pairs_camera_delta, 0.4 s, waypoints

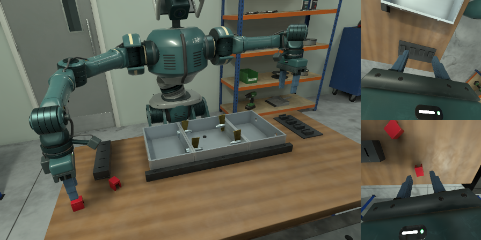R -290 186 599, 4 89 45, 43 39 -82, 45. L 434 -131 897, 5 90 43, -25 -41 88, 60. Base. Camera 489, -5 -90 -44

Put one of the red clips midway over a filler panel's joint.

R: position x=-3 y=+29 z=+20 rotation rx=+0.0 ry=+0.2 rz=-0.1 grip=-7 | L: position x=+0 y=+1 z=+0 rotation rx=+0.4 ry=+0.0 rz=-0.2 | base forward=+0 left=+0 turn_left=+0.0
